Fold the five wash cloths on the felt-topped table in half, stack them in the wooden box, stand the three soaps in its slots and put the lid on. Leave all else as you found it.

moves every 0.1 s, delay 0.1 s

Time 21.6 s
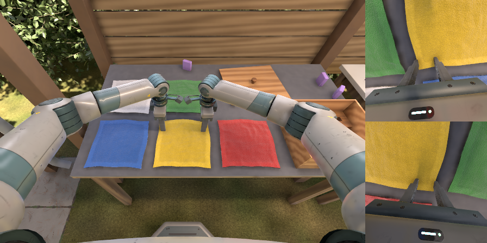C555 R526689377499600500500500600050e590605322 L476689378500600500500500400050e413603324 E500554

R500502498500500500494 L500502498500500500494
R500502497 L500502497
R500502496500500500493 L500502495500500500493
R500502494 L500502494
R500502494500500500494 L499502493500500500494
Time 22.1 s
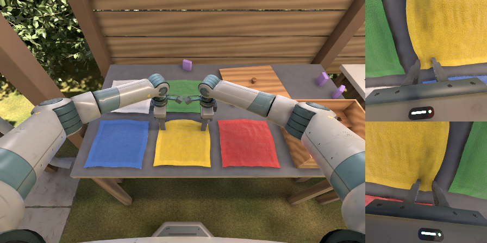C555 R526689376499600500500500600037e590605322 L476689377500600500500500400037e413603324 E500554

R500502492 L499502492
R500502493500500500493 L499502492500500500494
R500502492 L500502492
R501502493500500500494 L500502493500500500493
R501502492 L500502492
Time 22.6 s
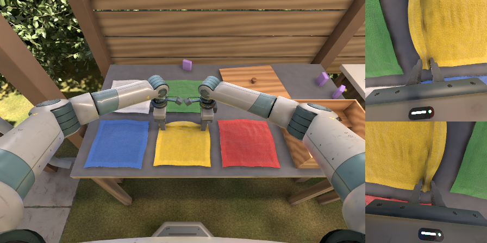C555 R526689374499600500500500600019e591605321 L476689375500600500500500400019e411603323 E500554

R501502492500500500494 L500502492499500500494
R500502492 L500502492
R500502492499500499496 L499503492499500500496
R500502492 L499502492
R500503492499500500495 L499502492500500500495
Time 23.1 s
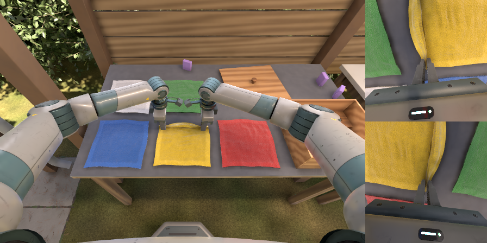C555 R526688372500600501500499600008e593606321 L476688373500600500500500400008e410603323 E500554

hold
R500502494
L500503496
hold
hold
